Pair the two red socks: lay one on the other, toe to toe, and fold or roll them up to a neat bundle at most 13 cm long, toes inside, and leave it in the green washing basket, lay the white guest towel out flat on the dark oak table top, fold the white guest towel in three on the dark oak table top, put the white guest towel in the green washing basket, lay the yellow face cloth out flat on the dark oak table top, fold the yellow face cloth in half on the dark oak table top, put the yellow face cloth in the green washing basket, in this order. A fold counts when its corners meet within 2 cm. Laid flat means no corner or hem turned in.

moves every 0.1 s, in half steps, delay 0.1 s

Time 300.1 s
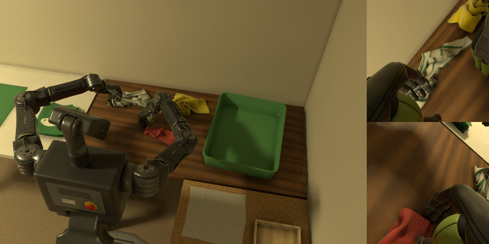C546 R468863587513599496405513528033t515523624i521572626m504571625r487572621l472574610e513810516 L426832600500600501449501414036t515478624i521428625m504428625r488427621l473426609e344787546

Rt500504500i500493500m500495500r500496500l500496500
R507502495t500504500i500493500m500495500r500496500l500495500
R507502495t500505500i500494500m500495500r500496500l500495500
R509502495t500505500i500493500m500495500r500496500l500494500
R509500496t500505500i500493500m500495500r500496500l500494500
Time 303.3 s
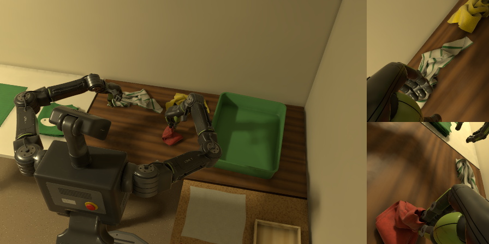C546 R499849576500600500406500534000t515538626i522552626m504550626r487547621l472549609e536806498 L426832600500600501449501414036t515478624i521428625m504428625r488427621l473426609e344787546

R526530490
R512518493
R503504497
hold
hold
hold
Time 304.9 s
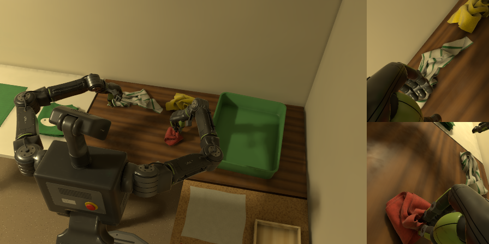C546 R505855574500600500406500535000t515539626i522552626m504550626r487547621l472549609e538808495 L426832600500600501449500414036t515478624i521428625m504428625r488427621l473426609e344787546

R507498495t500486499i499517500m501517500r499520500l501519500
R507500495t500486500i500518499m500514500r500514499
R507500495t500492500i500508498l501507499
R505498496t500498500m500503500r501502500
R505498496
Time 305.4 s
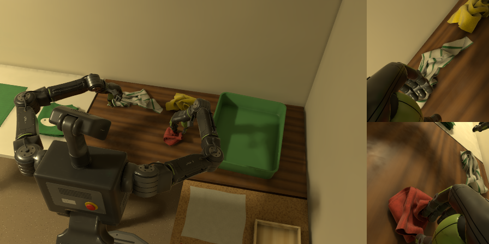C546 R507855573500600500406500535030t515524624i521570626m504569625r487570622l472571610e538808494 L426832600500600501449500414036t515478624i521428625m504428625r488427621l473426609e344787546

R507498495
R506500493
R504500494
R505498496l501500500
R505486496
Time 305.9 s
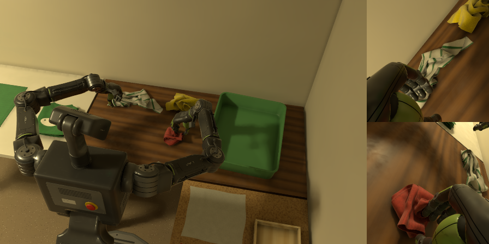C546 R509856573500600500406500535030t515524624i521570625m504569625r488570622l472572609e539808493 L426832600500600501449500414036t515478624i521428625m504428625r488427621l473426609e344787546

R503464497
R499450498500504500500
R499450498500508500500
R497458499500516500500t500487500i500512500m500513500r500512500l500513500
R492470501501526502500t500475500i500524500m500524500r500523500l500523498e514484486
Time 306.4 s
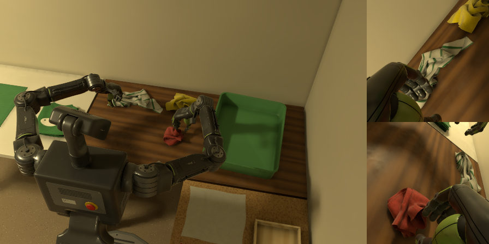C546 R510847572500600500407500538030t515525624i521570625m504569625r488570622l473572609e540805493 L426832600500600501449500414036t515478624i521428625m504428625r488427621l473426609e344787546

R488480502503536501500t501469500i500530500m500533500r500529501l498528494e516488481
R486488503502544499500t500475499i500522500m500525500r500522500l500518493
R484492504500550500500t500486498i500511499r500512499l500510495
R484492504501550502500i500505499r500507499
R484492504501550502500
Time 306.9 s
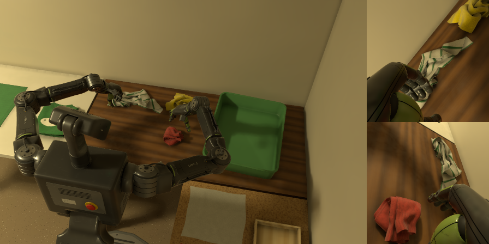C546 R508843574501600500426500567096t515490624i521603625m504605626r487602622l472601604e544803487 L426832600500600501449500414036t515478624i521428625m504428625r488427621l473426609e344787546

R482492504501548502500
R482492504501550502500
R484490504503550501500
R484492504500550500500
R484492504500550500500
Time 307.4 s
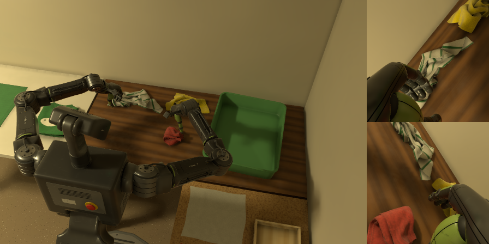C546 R504841575500600500460500592096t515488623i521606624m504606625r487607622l472604602e546802485 L426832600500600500449500414036t515478624i521428625m504428625r488427621l473426609e344787546

R482492504501550502500e489496521
R485492506501550502500
R485492506500550500500
R484492504500550500500
R486492503500538500500
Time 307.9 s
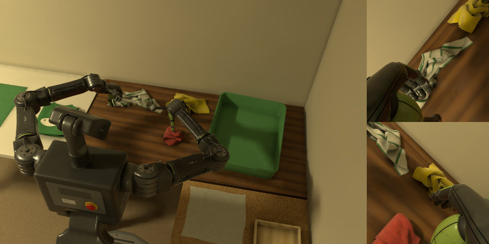C546 R501840577500600500511500599096t515488623i521606624m504606625r487607622l472604602e543802491 L426832600500600501449500414036t515478624i521428625m504428625r488427621l473426609e344787546

R494496500500518500500
hold
hold
R499498498
hold
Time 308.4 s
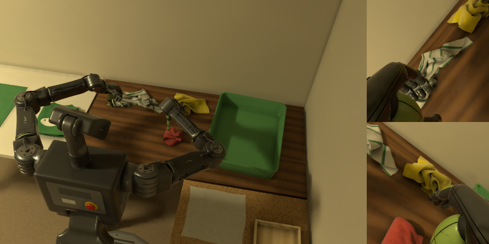C546 R499839577500600500528500596096t515488623i521606624m504606625r487607622l472604602e540803494 L426832600500600501449500414036t515478624i521428625m504428625r488427621l473426609e344787546

hold
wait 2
R500522489
R501546480
R502556478
R503552480
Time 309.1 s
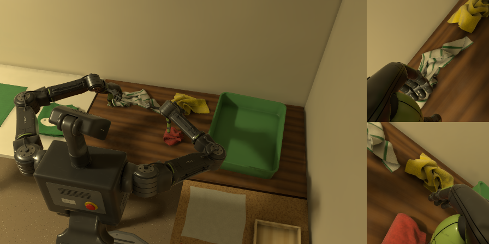C546 R499844576500600500528500596096t515488623i521606624m504606625r487607622l472604602e541805492 L426832600500600501449501414036t515478624i521428625m504428625r488427621l473426609e344787546

R503548484e505514485
R501544487
R498540490
R498534494
R499534496
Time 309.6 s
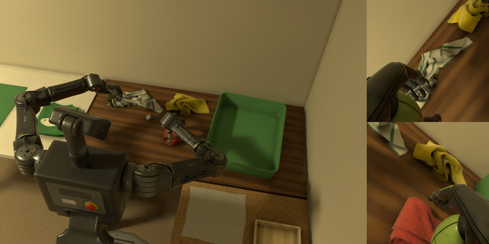C546 R500858572500600500528500596096t515488623i521606624m504606625r487607622l472604602e542809488 L426832600500600500449500414036t515478624i521428625m504428625r488427621l473426609e344787546

R499530498
R499516498
hold
hold
hold
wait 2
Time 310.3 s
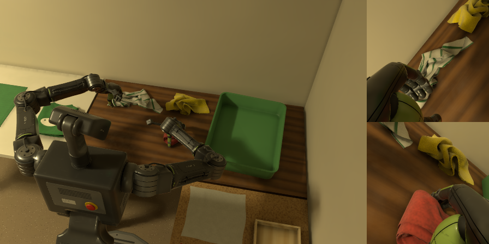C546 R500864572500600500528500596096t515488623i521606624m504606625r487607622l472604602e541812487 L426832600500600501449501414036t515478624i521428625m504428625r488427621l473426609e344787546

Rt500508501i500494501m500496500r500496500l500497502
Rt500516501i500484501m500488500r500488500l500491505
Rt500515501
Rt500512500i500488500m500488500r500489499l501491504
Rt500512500i500488500m500488500r500489500l501491503
Rt500514500i500488500m500488500r500488500l500490502
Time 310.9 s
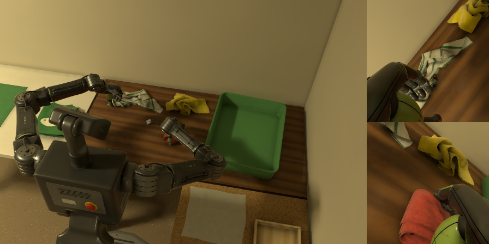C546 R500864572500600500528500596069t515506624i521588625m504592625r487592621l472594608e541812487 L426832600500600501449500414036t515478624i521428625m504428625r488427621l473426609e344787546

Rt500513500i500488500m500488500r500488500l500487501
Rt500510500i500488500m500488500r500488500l500488500
Rt500509500i500488500m500488500r500488500l500489500
Rt500509500i500494500m500488500r500488500l500490500
Rt500503500i500496500m500494500r500495500l500495500
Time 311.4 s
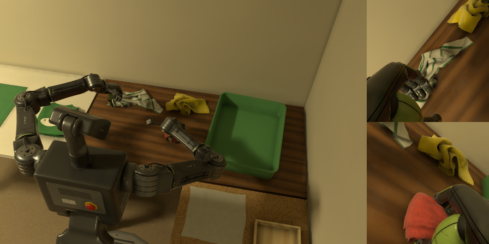C546 R500864572500600500528500596034t515522625i521569626m504573626r487573622l472575609e541812487 L426832600500600501449500414036t515478624i521428625m504428625r488427621l473426609e344787546

Rt500504500i500498500m500496500r500496500l500496500
Rt500503499i500496499m500499499r500493500l500493500
Rt501508498i500494499m500497499r500492500l500493500
Rt501512497i500492498m500496499l500494500
hold
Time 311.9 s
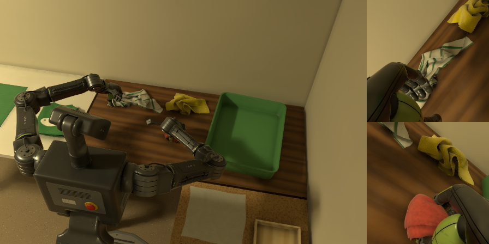C546 R500864572500600500528500596025t515526624i521566625m504567625r487564622l472565609e541812487 L426832600500600501449500414036t515478624i521428625m504428625r488427621l473426609e344787546

Rr500498500
Rt500504500i500497500l500499500
Rt500501500i500498500r500498500l500499500
Rr500498499l500498500
Rt500501500m500498500r500497499l500498500
Rt500501500i500499500
Rt500500501m500499500r500498500
Rt500501500
Rm500499500l500499500
Rr500498500
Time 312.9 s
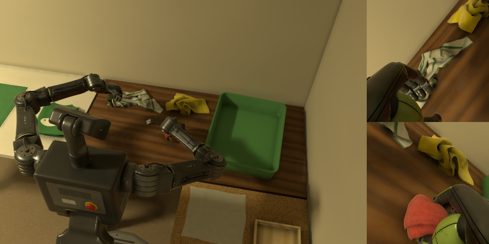C546 R500864572500600500528500596020t515528625i521562625m504564625r487559622l472560609e541812487 L426832600500600501449500414036t515478624i521428625m504428625r488427621l473426609e344787546

hold
Rt500501500
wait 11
R499480498
R499456498
R502442499
R503442497
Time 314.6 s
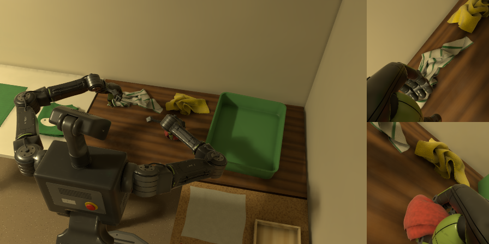C546 R500858572500600500528500596020t515528625i521562625m504564625r487557622l472559609e542811488 L426832600500600500449500414036t515478624i521428625m504428625r488427621l473426609e344787546

R510440492
R518438487e517466489
R529434481
R540432476
R545428472
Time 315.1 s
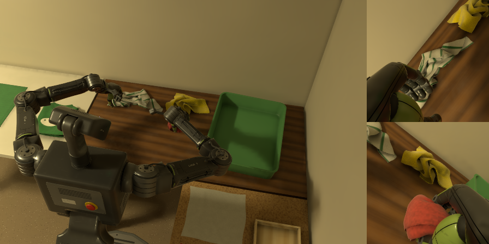C546 R505842569500600500528500596020t515528625i521562625m504564625r487557622l472559609e545803485 L426832600500600500449500414036t515478624i521428625m504428625r488427621l473426609e344787546

R545430472
R529454481
hold
hold
hold
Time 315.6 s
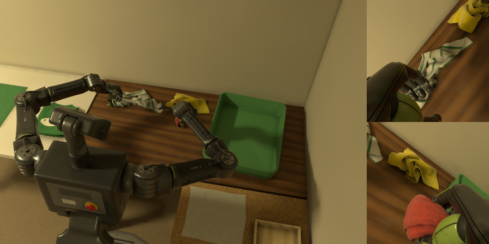C546 R513830564500600500528500596020t515528625i521562625m504564625r487557622l472559609e550797478 L426832600500600501449501414036t515478624i521428625m504428625r488427621l473426609e344787546

hold
hold
hold
B501500500
B503501500
B504501500
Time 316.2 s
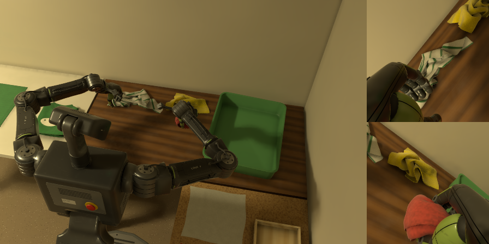C546 R513830564500600500528500596020t515528625i521562625m504564625r487557622l472559609e550797479 L426832600500600501449501414036t515478624i521428625m504428625r488427621l473426609e344787546

B505501500
B507502501
B508502501
B509502501
B509502500
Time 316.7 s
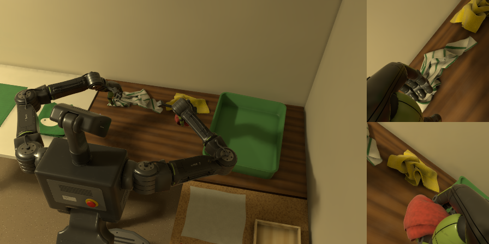C546 R512831568500600500528500596020t515528625i521562625m504564625r487557622l472559609e550797482 L426832604500600501449500414036t515478624i521428625m504428625r488427621l473426609e344787549

R499496498 B510502500
B510502501
B510503501
B510503501
B509502501
